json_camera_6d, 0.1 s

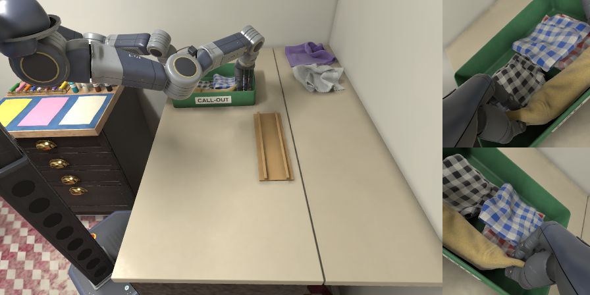R 69 -231 1073, -1 83 56, -5 -56 83, 0, tips 16 36 125, 19 51 126, 4 49 126, -12 47 121, -27 49 109. L -125 -229 1089, 15 83 53, -29 55 -78, 2, tips 12 -34 125, 23 -49 125, 3 -52 126, -12 -47 122, -28 -49 109. Base. Camera 641, -7 -72 -70
{"right": {"position": [0.069, -0.231, 1.073], "rotation": [-0.998, 0.018, -0.053, -0.054, -0.556, 0.830], "gripper": 0.000, "thumb": [0.016, 0.036, 0.125], "index": [0.019, 0.051, 0.126], "middle": [0.004, 0.049, 0.126], "ring": [-0.012, 0.047, 0.121], "little": [-0.027, 0.049, 0.109]}, "left": {"position": [-0.125, -0.229, 1.089], "rotation": [0.946, 0.036, -0.323, -0.288, 0.554, -0.781], "gripper": 0.002, "thumb": [0.012, -0.034, 0.125], "index": [0.023, -0.049, 0.125], "middle": [0.003, -0.052, 0.126], "ring": [-0.012, -0.047, 0.122], "little": [-0.028, -0.049, 0.109]}, "base": [0.000, 0.000, 0.000]}

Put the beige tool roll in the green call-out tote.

{"right": {"position": [0.069, -0.230, 1.076], "rotation": [-0.998, 0.018, -0.054, -0.055, -0.552, 0.832], "gripper": 0.000, "thumb": [0.018, 0.067, 0.112], "index": [0.019, 0.034, 0.119], "middle": [0.005, 0.042, 0.121], "ring": [-0.012, 0.047, 0.121], "little": [-0.028, 0.050, 0.109]}, "left": {"position": [-0.125, -0.228, 1.092], "rotation": [0.948, 0.030, -0.318, -0.282, 0.549, -0.787], "gripper": 0.000, "thumb": [0.018, -0.066, 0.112], "index": [0.019, -0.034, 0.119], "middle": [0.005, -0.044, 0.122], "ring": [-0.012, -0.047, 0.122], "little": [-0.028, -0.049, 0.109]}, "base": [0.000, 0.000, 0.000]}
